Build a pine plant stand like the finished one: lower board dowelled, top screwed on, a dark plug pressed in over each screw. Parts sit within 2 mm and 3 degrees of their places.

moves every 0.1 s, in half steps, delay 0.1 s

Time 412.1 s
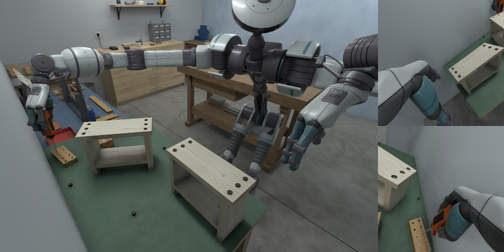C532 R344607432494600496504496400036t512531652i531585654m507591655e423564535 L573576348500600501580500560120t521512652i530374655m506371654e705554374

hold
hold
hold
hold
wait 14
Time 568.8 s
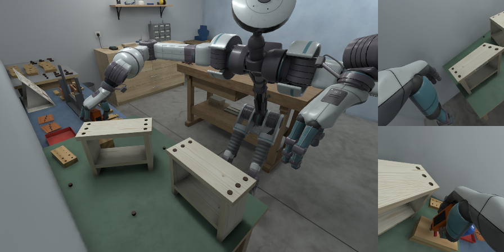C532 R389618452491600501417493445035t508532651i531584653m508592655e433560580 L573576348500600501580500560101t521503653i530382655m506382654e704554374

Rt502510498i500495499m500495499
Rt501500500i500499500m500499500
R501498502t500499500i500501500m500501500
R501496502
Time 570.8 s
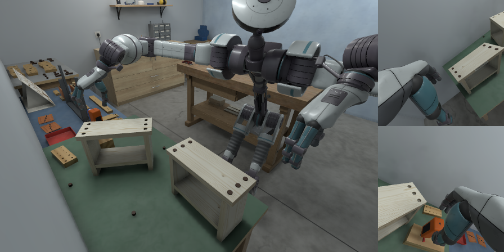C532 R389591452491600501417493445069t521513653i530603655m506603655e433554579 L573576348500600501580500560101t521503653i530382655m506382654e704554374

R500472500
hold
hold
hold
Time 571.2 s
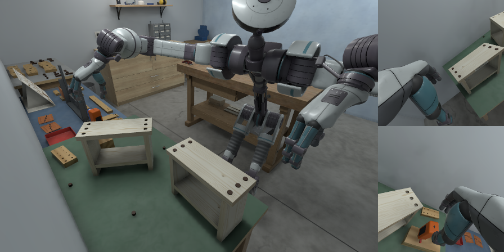C532 R389586452491600501417493445069t521513653i530603655m506603655e433553578 L573576348500600501580500560101t521503653i530382655m506382654e704554374

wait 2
Lt500501500i499498500m500507499
Lt500505500i497496500m500532490
Lt500507500i494495500m501556465
Lt501506500i494495499m503550446
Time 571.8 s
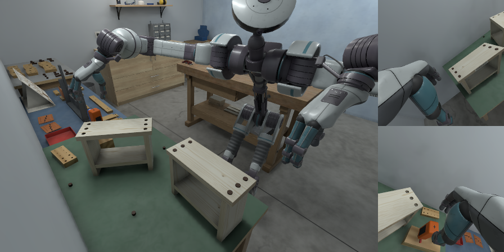C532 R389586452491600501417493445069t521513653i530603655m506603655e433553578 L573576348500600501580500560094t521506653i527378655m506406648e704554374

Lt500506499i495496499m501527454
Lm501505479
Li499497499m501502492
Li500498499m500501497
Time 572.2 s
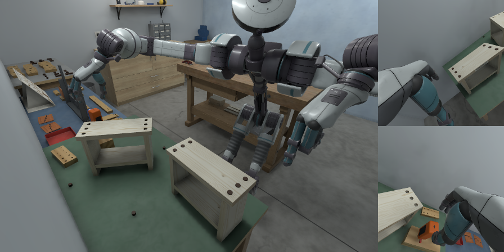C532 R389586452491600501417493445069t521513653i530603655m506603655e433553578 L573576348500600501580500560085t521513652i521373653m508445596e704554374

Lt500499500i500502500
L493500504t500495501i500504501m500500499
L485500511t500492501i500505500
L469502527500502500500t500490501i500505499
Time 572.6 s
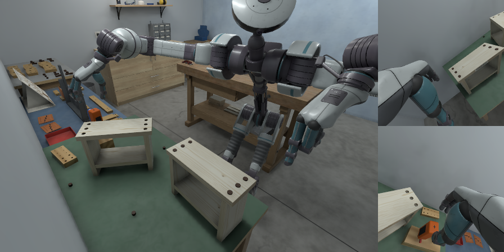C532 R389586452491600501417493445069t521513653i530603655m506603655e433553578 L572576349500600501580500560075t522508653i522382656m508446593e703554373

L450504542t500490500i500506498
L431506557500502500500t500490500i500505498
Re498500501 L418510567500502500500t500490500i500505499e425480448
L412512573500504500500t500490500i500507500
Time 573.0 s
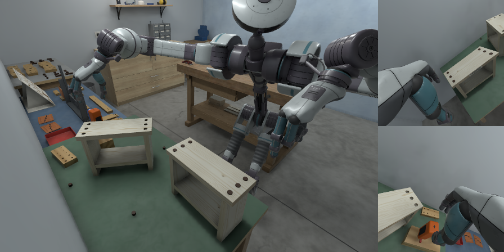C532 R389586452491600501417493445069t521513653i530603655m506603655e433553578 L561577358500600501581500559060t522497653i522388654m508446593e692552365

R500500500 L411514574500504500500t500490496i500510496
L411518574500504500500t501489489i501510490
L412522573t502490484i502509485e388484448
L412524573500504500500t502493485i502508485e388482456
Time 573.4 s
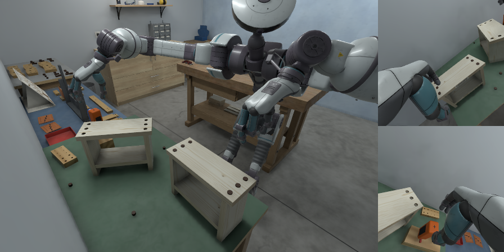C532 R389586452491600501417493445069t521513653i530603655m506603655e433553578 L543580373500600501582500557038t522482646i523402647m508446593e671549354

L412526573t501493490i502509491e382486461
L415530573501504502500t500492496i501509497e377494469
L414536572501504502500t500490499i501505500e375498474
L418542570i501505500
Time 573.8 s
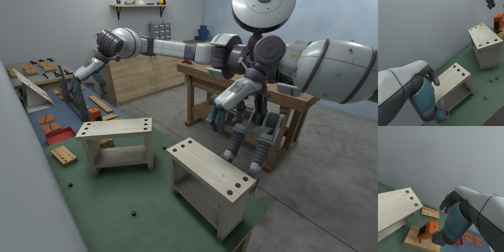C532 R389586452491600501417493445069t521513653i530603655m506603655e433554578 L525586388500600501583499555022t524472633i525413635m508446593e645546346

L417544568500504500500t500505501i500501499
L420550566t500503499i500505499m500500497e374518493
L422556565501504502500t500501499i500502500m500500499e383518500
L425564563t500496500m500500501e390524505
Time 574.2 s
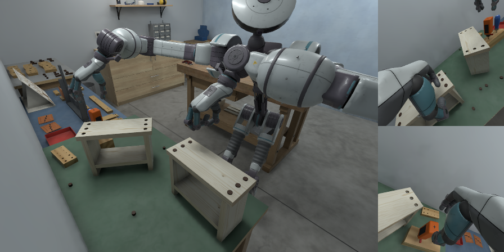C532 R389586452491600501417493445069t521513653i530603655m506603655e433554578 L508596402501600501585499553020t524471633i526418635m508446591e620549345

L430568558499504503500t500496500
L434576554t500499500i500501500m500500501
L441588550500504500500t500498499i500503499m500500498
L448594543t500498500i500499500m500499500e427556514
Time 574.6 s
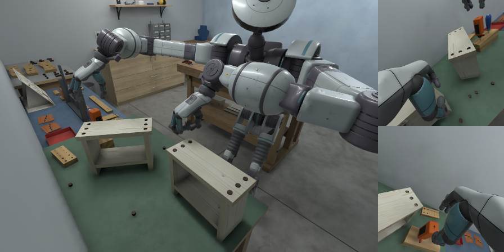C532 R389586452491600501417493445069t521513653i530603655m506603655e433553578 L492613415500600501586499551015t524467633i526419635m508446592e599558347

L455598535i500501500m500499500e440558516
L466602526499502503500i500498501m500500501e460562514
L476600518499504503500e475562512
L488596511i500499500e489560509
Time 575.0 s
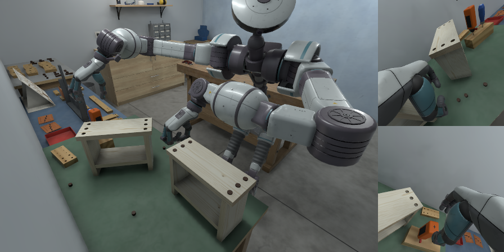C532 R389586452491600501417493445069t521513653i530603655m506603655e433554578 L485631421500600501587499550014t524465633i526418635m508445593e588570350

L494586506501502502500e494554510
L497568502e501542506
L500558500e503536505
L499538498
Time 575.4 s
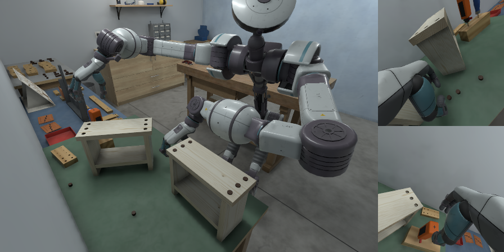C532 R389586452491600501417493445069t521513653i530603655m506603655e433554578 L483649422500600501587499548014t524465633i526418635m508445593e588579352

L499524498
L500512500
hold
hold
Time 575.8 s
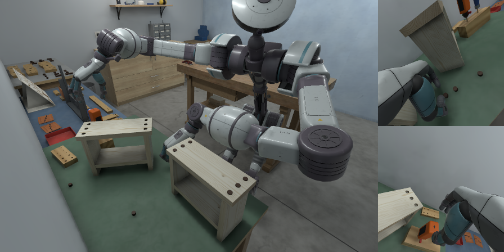C532 R389586452491600501417493445069t521513653i530603655m506603655e433554578 L483652422500600501587500548014t524465633i526418635m508445593e588582352

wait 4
L502500499
hold
hold
hold
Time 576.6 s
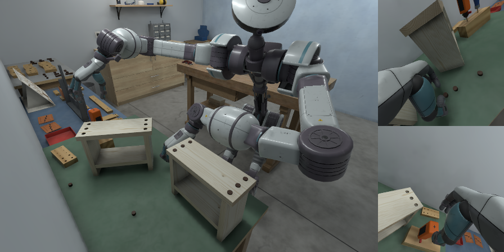C532 R389586452491600501417493445069t521513653i530603655m506603655e433554578 L484652422500600501587500548014t524465633i526418635m508445593e588582352

L499504503
L500508504497502499500
L500518504
L500524504
L499528503499500498500
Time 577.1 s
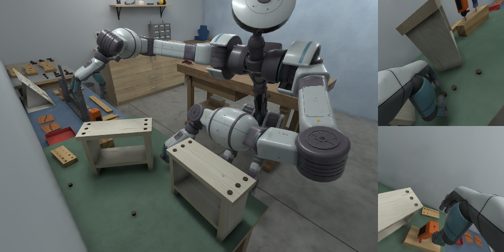C532 R389586452491600501417493445069t521513653i530603655m506603655e433554578 L484655423500600500588500548014t524465633i526418635m508445593e587584353

L498526501e494512506
L500524500e498508504
L501520502e501508502
L501516502e501508502
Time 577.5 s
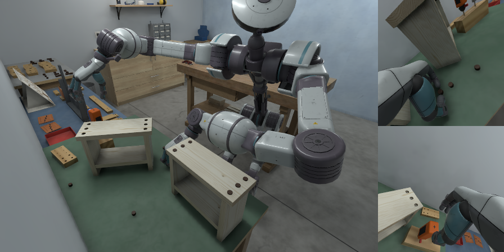C532 R389586452491600501417493445069t521513653i530603655m506603655e433553578 L484660423501600499588500548014t524465633i526418635m508445593e587586353

L500510500
L500508500
hold
Li499499502
hold
Lt500501500
hold
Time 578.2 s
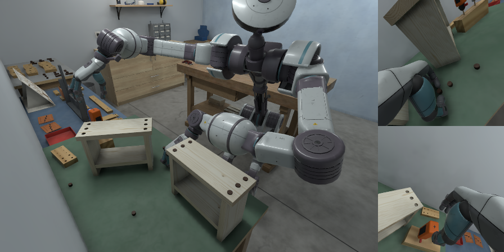C532 R389586452491600501417493445069t521513653i530603655m506603655e433553578 L483661423500600499588500548014t524466633i526419634m508445593e587586354

hold
L501506502t500497500i500502501
L501502502t500496500i500504501
L501498502t500496500
L500494500t500497500i500504501
L500494500i500504500
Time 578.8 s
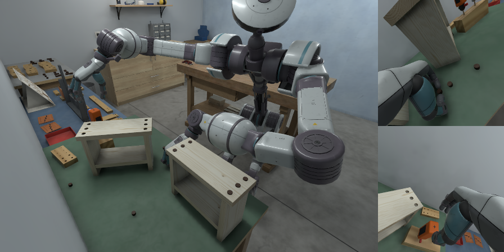C532 R389586452491600501417493445069t521513653i530603655m506603655e433553578 L483660423501600500588500548008t524462633i526423635m508445593e587586353

L500494500t500498500i501505500
Lt500497500i501505500
Lt500497500i501505500
Lt500501500i499500500
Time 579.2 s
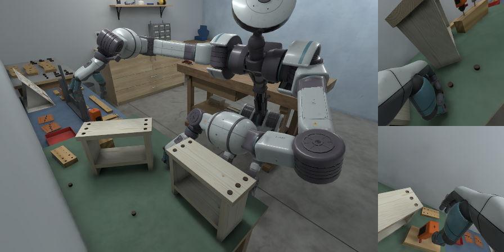C532 R389586452491600501417493445069t521513653i530603655m506603655e433553578 L483659423501600500588500548003t524460633i527428636m508445593e587586353

Lt500499499i500501499m500500499
Lt500497498i500502498m500501496
hold
Lt501496499i501504499m500500496
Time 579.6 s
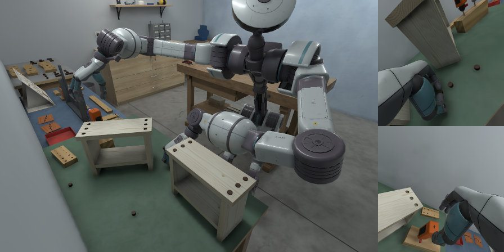C532 R389586452491600501417493445069t521513653i530603655m506603655e433553578 L483659423501600500588500548002t524459633i527428635m509446589e587586353

L500496500m500500496
L500492500m500500496
L500486500m500500496
L500480500t500497499m500500496
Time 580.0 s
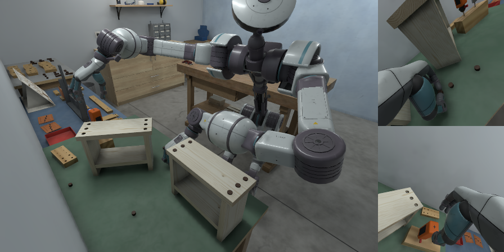C532 R389586452491600501417493445069t521513653i530603655m506603655e433553578 L483658423501600500588500548002t524459633i527429636m509446585e587585353

L500468500500502500500e499476494
L500456500m500499498e500464491
L500436500500506500500e502456492
L498418501500508500500e502448492
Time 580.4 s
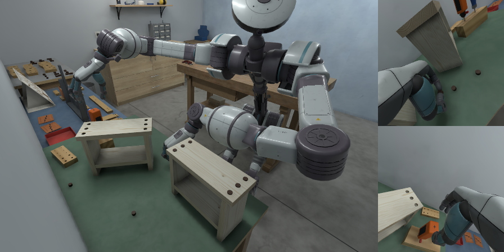C532 R389586452491600501417493445069t521513653i530603655m506603655e433553578 L483649423500600499589500546002t524459633i527429636m509445581e587579352

L496402500500510500500e503436489
L494392501499512498500e503430489
L488384502500514500500e500424496
L484384504502514499500e497424499
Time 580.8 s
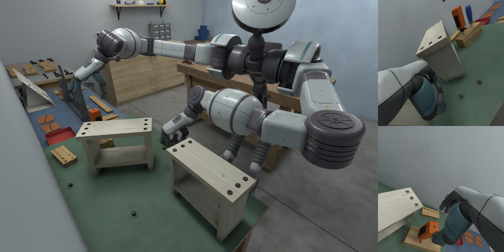C532 R389586452491600501417493445069t521513653i530603655m506603655e433554578 L482627423500600499592500538002t524459633i527429636m509445581e587565350

L478384506502512499500e492428502
L474386508500512500500e484432509
L465388511500514500500e479434512
L456392511500514500500e472438516
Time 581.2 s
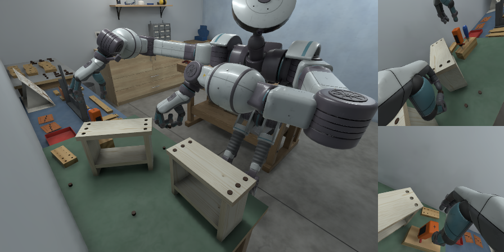C532 R389586452491600501417493445069t521513653i530603655m506603655e433553578 L476604425500600499595500530002t524459633i527429636m509445581e585550351

L443404516500512500500e459448521
L431418521500512500500e445458529
L422450524500512500500e439478530
L422486521500512500500e442494528
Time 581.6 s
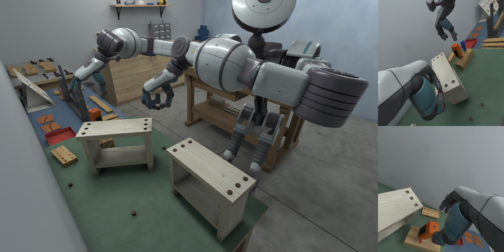C532 R389586452491600501417493445069t521513653i530603655m506603655e433553578 L463587429501600499598500521002t524459633i527429636m509445581e575541357

L438522517500510500500
L459542509501506502500
L481554504501504502500
L496552500
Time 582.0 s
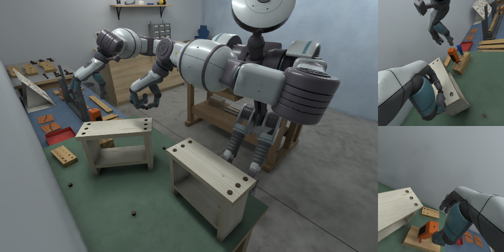C532 R389586452491600501417493445069t521513653i530603655m506603655e433553578 L454594431501600499599499516002t524459633i527429636m509445581e567546360

L500542500
L500532500
L500518500
hold
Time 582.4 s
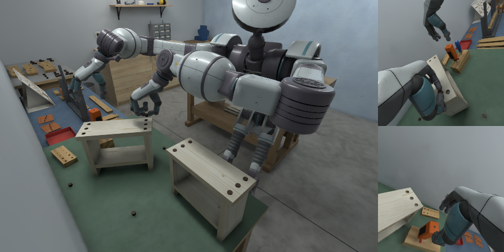C532 R389586452491600501417493445069t521513653i530603655m506603655e433553578 L454601431501600499599499515002t524459633i527429636m509445581e567550359

hold
hold
hold
L498502504
L495506507
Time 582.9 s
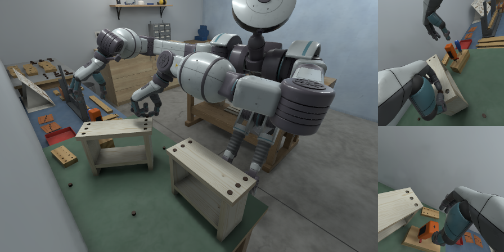C532 R389586452491600501417493445069t521513653i530603655m506603655e433553578 L454601431501600499599500515002t524459633i527429636m509445581e567550359

L493512511e490498506
L491516512
L493516511
L493516508
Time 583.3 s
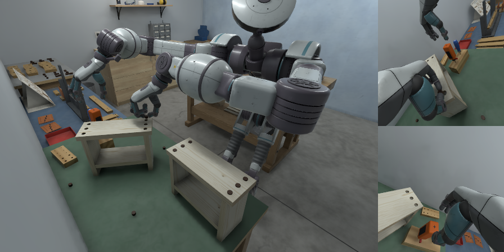C532 R389586452491600501417493445069t521513653i530603655m506603655e433553578 L452604434501600499599499515002t524459633i527429636m509445581e565551361

L496514505
L498514501
L499510498
L499508498
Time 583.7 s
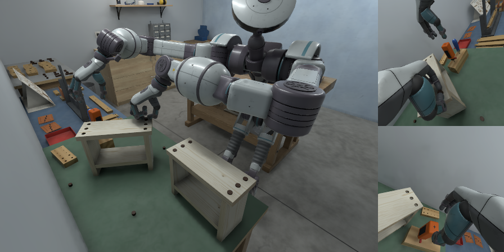C532 R389586452491600501417493445069t521513653i530603655m506603655e433553578 L451606434501600499599500515002t524459633i527429636m509445581e564553361

hold
hold
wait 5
Lt501499500i500502499
Lt500499500i500501500
